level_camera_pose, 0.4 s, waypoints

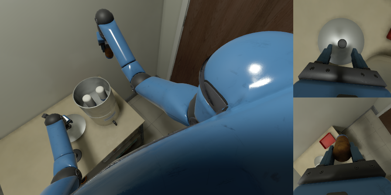R -223 536 637, -20 94 28, 95 12 27, 48. L -528 851 275, -28 94 19, 55 -1 83, 62. Base. Head -37 60. Camera 948, 0 87 50, 100 0 0
R444634409480594528595512527048 L368713319472594519555499583062 B500500500 E500500

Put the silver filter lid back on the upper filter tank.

R444634409480594528595512527037 L365721320
